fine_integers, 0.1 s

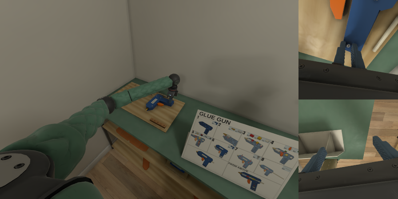R 644 -560 1167, 0 0 -100, 0 -100 0, 110. L 867 98 859, 0 0 -100, 100 -10 0, 15. Base. Head 20 40. Camera 143 24 1481, 71 26 -65, 34 -94 -1
64448,-56030,116742,-31403,-1,27,11000,86712,9762,85856,23229,21111,-16,1461,0,0,0,3474,6991

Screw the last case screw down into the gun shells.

64480,-56041,116736,-31409,0,34,11000,86776,9795,85854,17562,26037,5,1461,0,1,0,3468,6993
